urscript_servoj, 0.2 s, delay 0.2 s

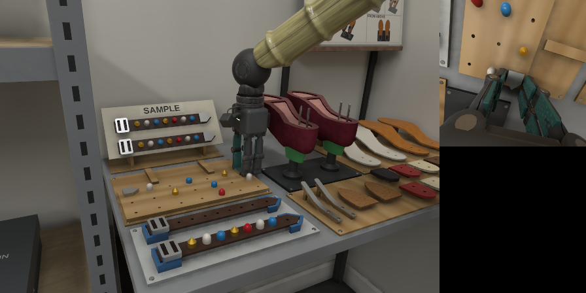R joints 120 16 29 78 -41 -55 121, 888 -166 19, 0 0 -100, 100 -4 0, 33. Torso joints 525. Camera 291 218 325, 83 -43 -35, -45 -89 2
servoj([2.0974, 0.2734, 0.5011, 1.3685, -0.7114, -0.9518, 2.1177])
rq_move(179)
set_torso([0.525])

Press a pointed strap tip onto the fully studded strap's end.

servoj([2.0976, 0.2732, 0.5006, 1.3700, -0.7116, -0.9499, 2.1184])
rq_move(254)
